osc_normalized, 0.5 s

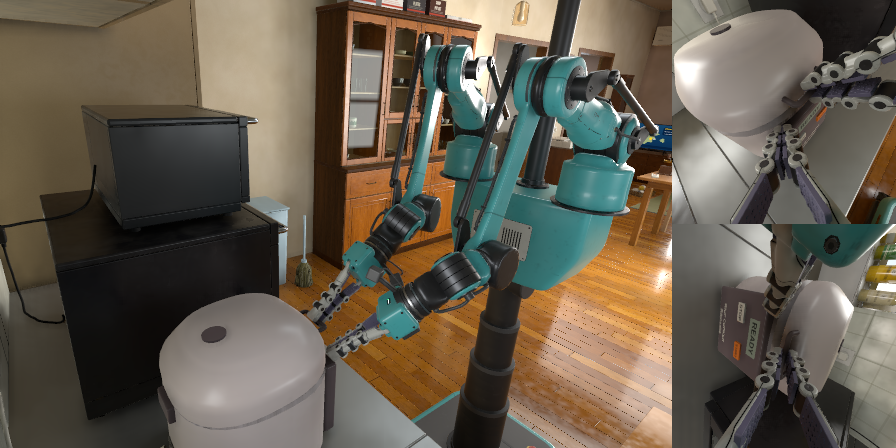R 721 10 218, 80 -1 -60, 60 0 80, 7. L 729 78 181, 59 -49 -65, -64 -77 0, 0. Camera 1121 571 651, -57 -75 -33, -80 60 4

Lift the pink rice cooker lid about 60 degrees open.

[0.191, -0.001, 0.518, 0.001, 0.070, 0.004, 1.00, -0.045, 0.043, 0.119, 0.000, 0.000, 0.000, 0.99]
